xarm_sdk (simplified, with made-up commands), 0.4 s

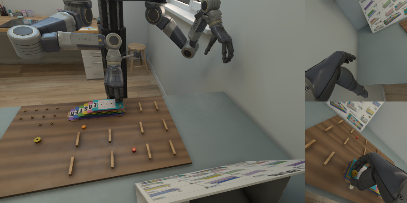R 433 -141 871, 0 -1 -100, 95 -30 0, 26, tips 15 26 124, 24 67 126, 7 67 125, -10 40 65, -21 39 60. L 495 337 1032, 4 1 -100, -99 -10 -4, 96, tips 15 12 123, 21 -106 124, 4 -106 125, -13 -107 122, -28 -104 102. Base. Camera 1000 -305 1311, -67 41 -62, 47 88 8
right.set_servo_cartesian([433.2, -141.1, 871.0, -179.9, 0.6, 72.4])
right.set_gripper_position(232)
right.move_thumb(15.0, 26.3, 124.1)
right.move_index(23.7, 67.4, 125.6)
right.move_middle(6.6, 67.5, 125.4)
right.move_ring(-9.6, 39.8, 65.0)
right.move_little(-21.4, 39.3, 59.8)
left.set_servo_cartesian([495.1, 337.3, 1032.3, -177.8, 0.2, -84.0])
left.set_gripper_position(850)
left.move_thumb(15.1, 12.0, 123.1)
left.move_index(21.1, -105.7, 124.2)
left.move_middle(4.0, -106.2, 125.3)
left.move_ring(-12.5, -106.9, 121.6)
left.move_little(-28.1, -104.4, 102.2)
base.move(0.0, 0.0, 0.0)

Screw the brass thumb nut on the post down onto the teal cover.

right.set_servo_cartesian([432.5, -142.7, 871.2, -179.7, 0.2, 116.1])
right.set_gripper_position(233)
right.move_thumb(15.2, 26.8, 124.9)
right.move_index(23.7, 67.5, 125.6)
right.move_middle(6.6, 67.6, 125.3)
right.move_ring(-9.7, 40.3, 65.4)
right.move_little(-21.0, 39.4, 59.1)
left.set_servo_cartesian([494.8, 336.5, 1032.7, -177.8, 0.3, -84.0])
left.move_thumb(15.0, 12.0, 123.1)
base.move(0.1, 0.2, 0.0)
